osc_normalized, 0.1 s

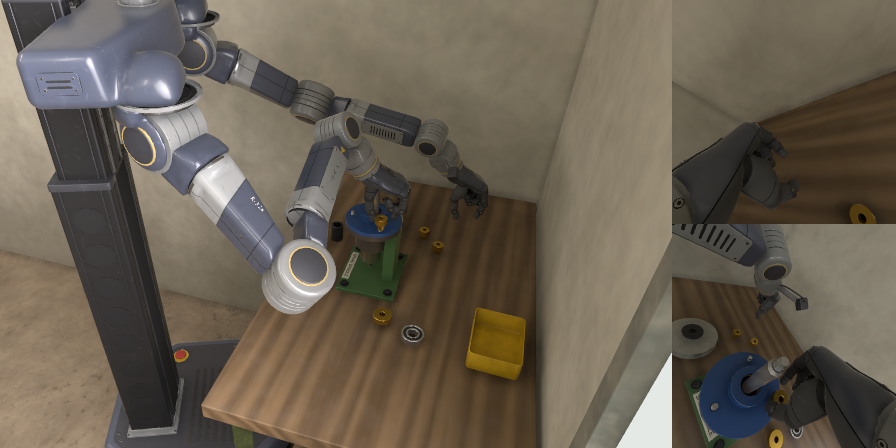R 472 -77 192, -1 0 -100, 99 12 0, 17, tips 21 23 125, 15 66 125, 6 43 74, -10 40 66, -21 39 60. L 719 74 78, 0 0 -100, -100 0 0, 21, tips 15 -21 124, 15 -73 126, 6 -43 74, -10 -40 66, -21 -39 59. Base. Camera 248 -970 821, 11 81 -58, 99 -12 2

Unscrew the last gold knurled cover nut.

[-0.031, -0.022, -0.003, 0.000, 0.000, 0.000, 0.73, 0.000, 0.000, 0.000, 0.001, 0.006, -0.002, 0.000, 0.000, 0.000, 0.000, 0.000, 0.000, 0.000, 0.000, 0.000, 0.000, 0.000, 0.000, 0.000, 0.000, 0.000, 0.55, 0.000, 0.000, 0.000, 0.000, 0.000, 0.000, 0.000, 0.000, 0.000, 0.000, 0.000, 0.000, 0.000, 0.000, 0.000, 0.000, 0.000, 0.000]
